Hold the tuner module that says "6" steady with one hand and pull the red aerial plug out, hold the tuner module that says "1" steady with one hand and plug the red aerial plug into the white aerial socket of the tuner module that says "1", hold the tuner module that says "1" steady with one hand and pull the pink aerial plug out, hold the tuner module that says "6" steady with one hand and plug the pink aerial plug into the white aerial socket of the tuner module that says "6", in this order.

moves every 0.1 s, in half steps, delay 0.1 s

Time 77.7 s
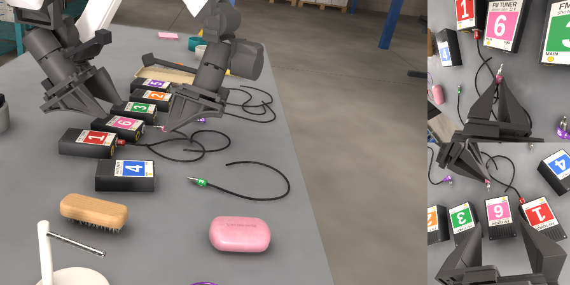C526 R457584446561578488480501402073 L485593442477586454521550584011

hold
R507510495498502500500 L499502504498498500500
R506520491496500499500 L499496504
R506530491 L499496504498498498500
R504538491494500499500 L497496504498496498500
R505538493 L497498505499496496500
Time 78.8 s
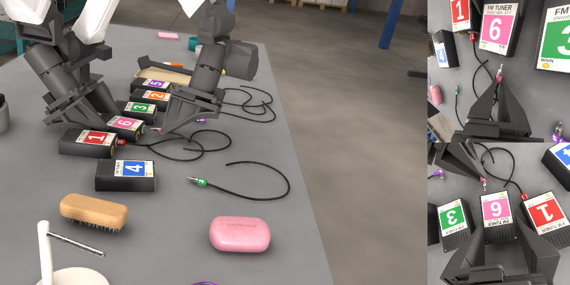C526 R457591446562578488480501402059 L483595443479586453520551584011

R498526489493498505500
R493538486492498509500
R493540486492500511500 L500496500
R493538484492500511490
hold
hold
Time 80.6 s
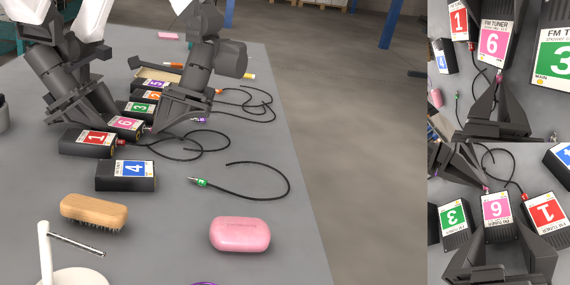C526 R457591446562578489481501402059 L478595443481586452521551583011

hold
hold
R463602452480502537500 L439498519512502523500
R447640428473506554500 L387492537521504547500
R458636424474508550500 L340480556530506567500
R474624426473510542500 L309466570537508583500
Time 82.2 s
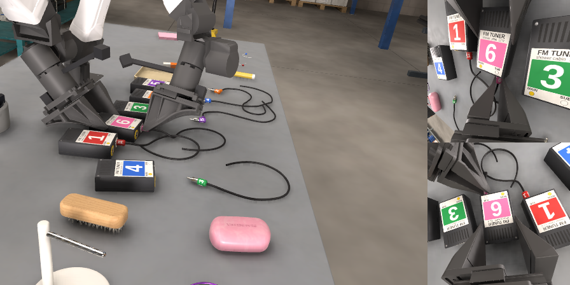C526 R457591446562578490482501402059 L475595444482586453521550584011

R500528482493504507500 L496494501500502500500
L495494503
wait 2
R497530483493502507511 L495494503500502500510
L495494503500502500507
L496494501
hold
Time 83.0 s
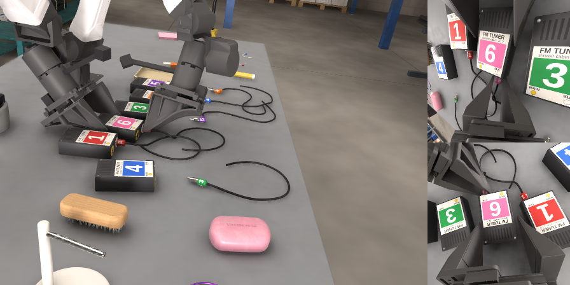C526 R457592445562578489482500402070 L474595444481586453521550584018

R502502492499504504500 L503484505498500498500
R506464499504502499500 L512466513497500495500
R507434504507502497500 L518450520
R509412506507500495500 L524440525495498493500
R509408496507500497500 L522436531496494491500
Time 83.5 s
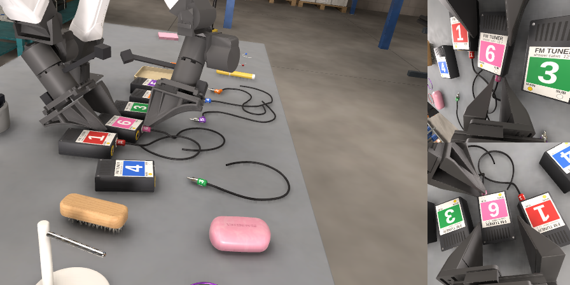C526 R457587445562578488482499402070 L476591447481586453521550584018

R505416474502500498500 L517438540496490489500
R504432458500500500500 L515440546494486487500
R504448448502500502500 L515444546493484482500
R505466442502500502500 L511454545493484484500
R503480444 L507466538493488486500
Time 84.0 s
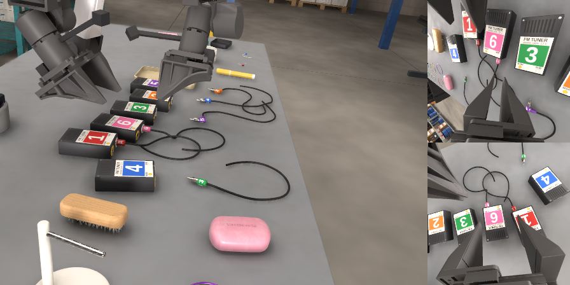C526 R458572437562578490482502402070 L480577457496585448517552584018

R502490458500500502500 L505478527492490488500
R501496476 L502486513
hold
hold
R501498496
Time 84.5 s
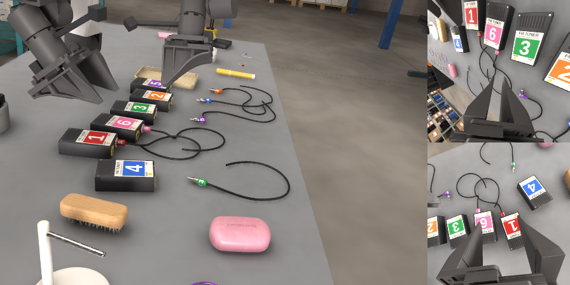C526 R458571432562578489481501402070 L481575461502584446515553584018

hold
hold
hold
hold
hold
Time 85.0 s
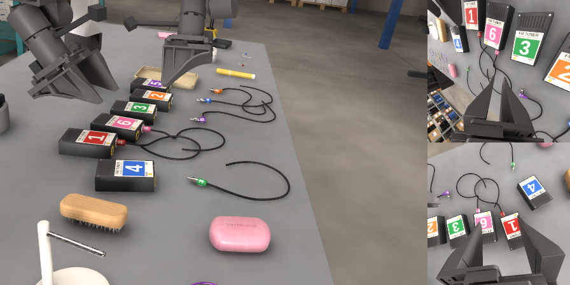C526 R458571432562578489481501402070 L481575461502584446515553584018

hold
hold
hold
hold
hold
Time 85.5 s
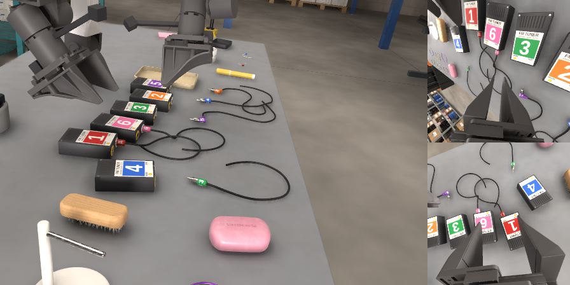C526 R458571432562578489481501402070 L481575461502584446515553584018

done
